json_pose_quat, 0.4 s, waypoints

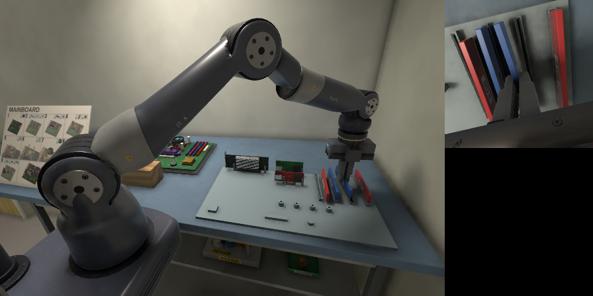R 426 -511 51, 0 0 -100, 7 -100 0, 5. Base. Camera -183 -334 424, 86 28 -42, 27 -96 -7
{"arm": {"position": [0.426, -0.511, 0.051], "rotation": [0.000, -0.999, -0.036, 0.000], "gripper": 0.005}, "base": [0.000, 0.000, 0.000]}

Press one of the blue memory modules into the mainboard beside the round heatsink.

{"arm": {"position": [0.436, -0.482, 0.116], "gripper": 0.000}}
